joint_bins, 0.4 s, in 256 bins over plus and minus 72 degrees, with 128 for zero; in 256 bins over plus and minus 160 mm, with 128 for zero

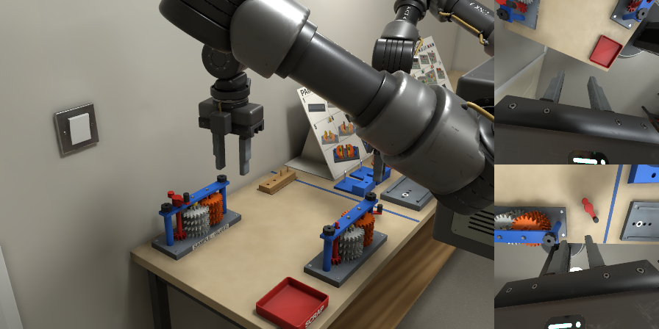R joints 118 17 -125 135 -53 2 6, 375 -158 956, 0 0 -100, 24 -97 0, 30. L joints 130 32 -119 112 -72 28 85, 487 252 1099, 0 0 -100, -98 -17 0, 41. Torso joints 738. Base. Camera -69 867 1487, 58 -69 -42, -77 -64 -2

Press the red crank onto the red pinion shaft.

123 131 125 127 127 123 71 66 128 128 128 128 128 128 128 97 128 128 128 128
